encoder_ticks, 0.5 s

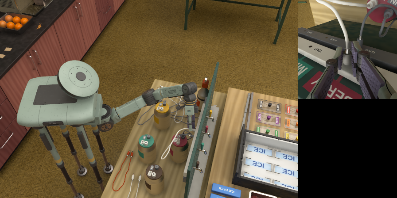R joints -19 107 52 57 72 106 144, 788 -203 388, 2 -53 -85, 31 81 -50, 16. Torso joints 539. Base. Camera 550 -1234 1822, 0 67 -75, 100 -4 -4
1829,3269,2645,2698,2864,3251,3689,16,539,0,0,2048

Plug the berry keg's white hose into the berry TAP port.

1834,3273,2648,2687,2866,3255,3692,33,539,-1,0,2048
